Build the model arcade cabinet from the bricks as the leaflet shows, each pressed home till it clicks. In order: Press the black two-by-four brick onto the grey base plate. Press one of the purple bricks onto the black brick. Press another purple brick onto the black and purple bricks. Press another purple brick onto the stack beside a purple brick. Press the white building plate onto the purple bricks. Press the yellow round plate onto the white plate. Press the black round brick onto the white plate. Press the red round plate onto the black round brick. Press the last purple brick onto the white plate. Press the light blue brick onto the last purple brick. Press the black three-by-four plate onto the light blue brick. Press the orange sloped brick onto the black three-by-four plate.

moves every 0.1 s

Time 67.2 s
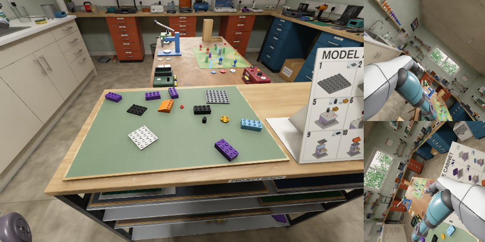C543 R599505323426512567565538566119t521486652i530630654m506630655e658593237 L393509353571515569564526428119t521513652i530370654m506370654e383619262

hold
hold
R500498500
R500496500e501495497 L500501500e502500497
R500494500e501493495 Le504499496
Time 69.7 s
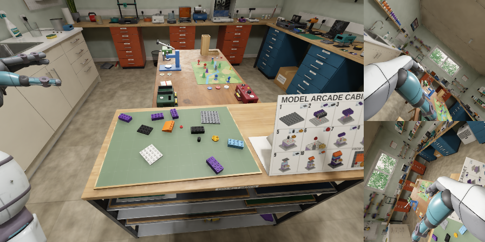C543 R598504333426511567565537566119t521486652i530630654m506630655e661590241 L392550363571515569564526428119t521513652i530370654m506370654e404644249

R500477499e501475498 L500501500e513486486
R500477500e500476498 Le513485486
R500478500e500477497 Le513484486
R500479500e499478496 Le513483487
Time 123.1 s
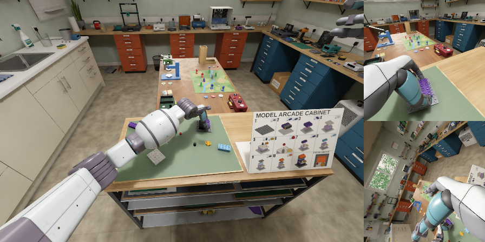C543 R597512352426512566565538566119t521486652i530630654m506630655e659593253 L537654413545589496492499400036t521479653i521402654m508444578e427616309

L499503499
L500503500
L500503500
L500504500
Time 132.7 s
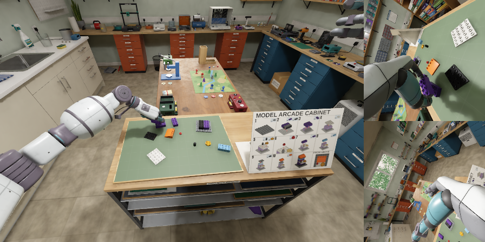C543 R597512352426512566565538566119t521486652i530630654m506630655e659593253 L465646410515587547404501529036t521481653i522404654m509445579e379597298

L554495498501496499500e518501514
L554496498500496500500
L554496498500496500500
L553498498500496500500
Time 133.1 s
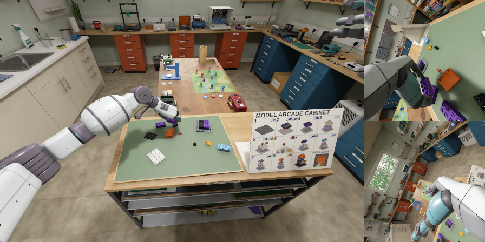C543 R597512353426512566565538566119t521486652i530630654m506630655e659594253 L488644409512587548403500523036t521481653i522404654m509445579e388598304

L554498498501495499500t504465492m500499499
L554498498501495499500
L554500498500496500500e529502516
L553501498500496500500e531501516
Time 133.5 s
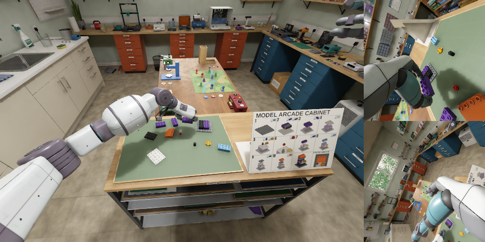C543 R597512352426512566565538566119t521486652i530630654m506630655e659593253 L511644408509587548401501516037t522481653i522404654m508444578e400600311

L552502498501495500500
L548503498501495500500
L541506498500496500500
L529508499
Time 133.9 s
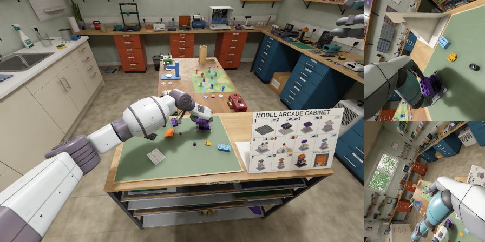C543 R597512352426512567565538566119t521486652i530630654m506630655e659593253 L530646408505587549400501510037t522481653i522404654m508444578e414601316

L516509500501499499500
L507508499501499499500
L503506500
L502503500
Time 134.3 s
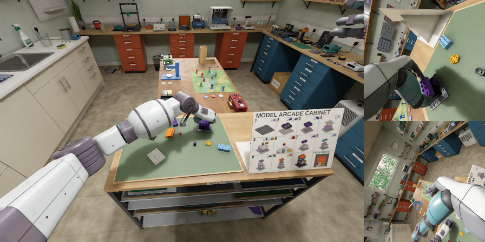C543 R597512352426512566565538566119t521486652i530630654m506630655e659593253 L534649408505587550400501509037t522481653i522404654m508444578e418603316

L502503500
hold
hold
hold
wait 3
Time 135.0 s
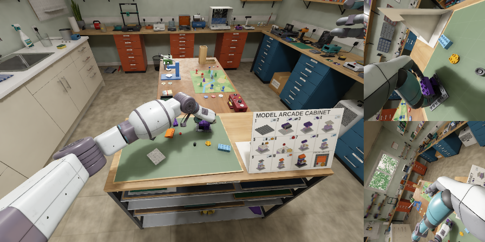C543 R597512352426512566565538566119t521486652i530630654m506630655e659593253 L534649408505587550400501509037t522481653i522404654m508444578e419604316

L500502500
L499503500500499501500
L499503499
L500502500
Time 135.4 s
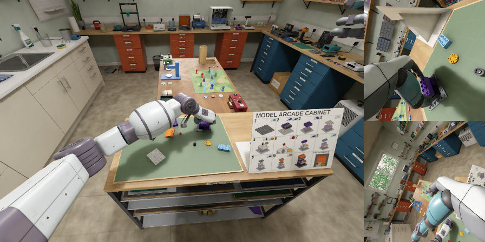C543 R597512352426512566565538566119t521486652i530630654m506630655e659593253 L534650408504587550400500508037t522481653i522404654m508444578e419604316

L500503500
L500504500
L500505500
L500506500
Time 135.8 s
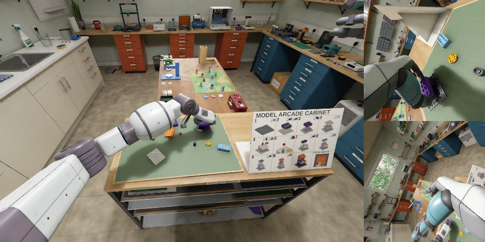C543 R597512353426512566565538566119t521486652i530630654m506630655e659594253 L534651408504586550400501508037t522481653i522404654m508444578e419604316

L500509500499500499500
L500513501
L499516501499500499500
L500517501t503465492
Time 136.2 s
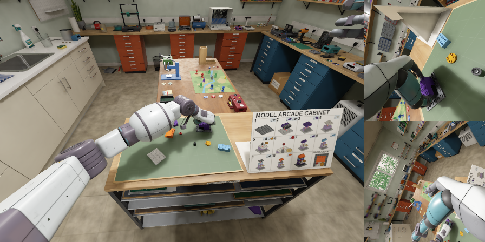C543 R597512353426512566565538566119t521486652i530630654m506630655e659594254 L534653409506587550400502507037t520481653i521404654m508444578e419606316

L500516501
hold
hold
L499510501499501500500t504474495i504526495
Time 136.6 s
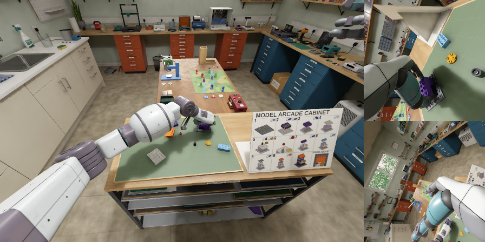C543 R597512353426512566565538566119t521486652i530630654m506630655e659594254 L534653409506586550400503506036t518481653i521404654m508444578e419606316

L499506501500501500500t501491499i501509499
L499503501t500501500i500501500
L499501500500500500500i500499500
L500499500t500501500
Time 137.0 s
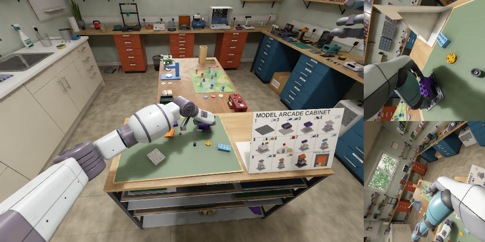C543 R597512352426512566565538566119t521486652i530630654m506630655e659593253 L533652407506586550400503506040t518483653i521401654m508444578e418606314

Li501500500
Lt500502500i500498500
Lt501507500i500494500m500501504
L500500500t503507500i500493500m500502509
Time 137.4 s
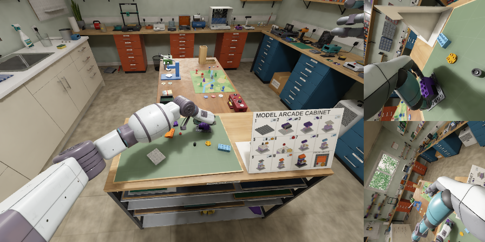C543 R597512352426512566565538566119t521486652i530630654m506630655e659593253 L533652407506586551400503506046t519487653i521397654m508445581e418606314

Lt502504500i500496500m500502509
L500499500t502500500i500499500m500500509
L499491500i500501500m500500506
L496483500e494489505
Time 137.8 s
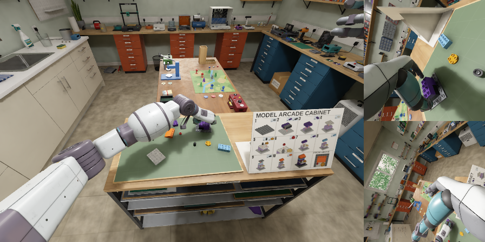C543 R597512352426512566565538566119t521486652i530630654m506630655e659593253 L533649407506586551400503506048t521489653i521395654m508446592e418606314

L481479501500497501500m500500502
L463482503499495501500t500501500i500499500
L451490503499494500500t500503500i500498500
L447494505500493500500
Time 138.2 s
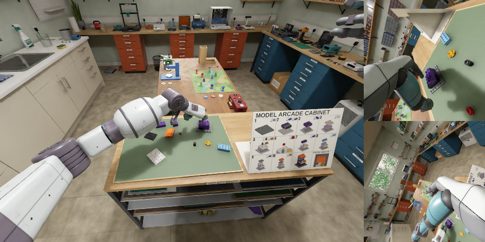C543 R597512352426512566565538566119t521486652i530630654m506630655e659594253 L517642409501586551400502499050t521490653i521394654m508446593e407602313

L446499505500493500500i500498500
L446502505499493500500
L446504505499493501500
L446504505500493501500
